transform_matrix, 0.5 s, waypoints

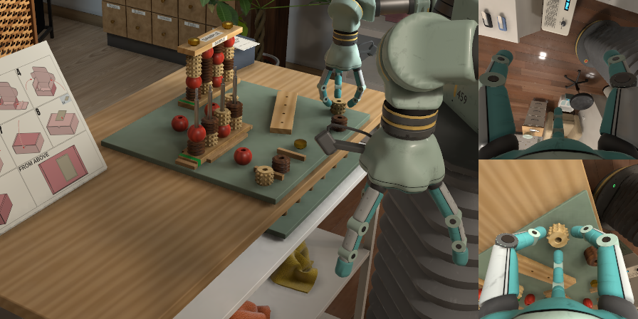R 120 -607 54, -1 0 -100, 21 98 0, 46, tips 0 -30 147, 27 15 147, -27 16 147. L 390 357 310, 0 0 -100, 0 -100 0, 142, tips 0 82 147, 71 -41 147, -71 -41 147. Base. Camera 731 1064 826, -19 -86 -48, -98 19 3
right matrix: -0.978 0.211 -0.006 0.120 0.211 0.978 0.005 -0.607 0.007 0.003 -1.000 0.054; gripper: 0.046; thumb: 0.000 -0.030 0.147; index: 0.027 0.015 0.147; middle: -0.027 0.016 0.147
left matrix: 1.000 -0.001 -0.001 0.390 -0.001 -1.000 0.000 0.357 -0.001 0.000 -1.000 0.310; gripper: 0.142; thumb: 0.000 0.082 0.147; index: 0.071 -0.041 0.147; middle: -0.071 -0.041 0.147
base: 0.000 0.000 0.000

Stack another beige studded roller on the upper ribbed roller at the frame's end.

right matrix: -0.977 0.212 -0.005 0.120 0.212 0.977 0.004 -0.608 0.006 0.003 -1.000 0.043; gripper: 0.019; thumb: 0.000 -0.013 0.141; index: 0.006 0.003 0.138; middle: -0.006 0.004 0.138
left matrix: 1.000 0.000 -0.002 0.390 0.000 -1.000 0.000 0.357 -0.002 0.000 -1.000 0.310
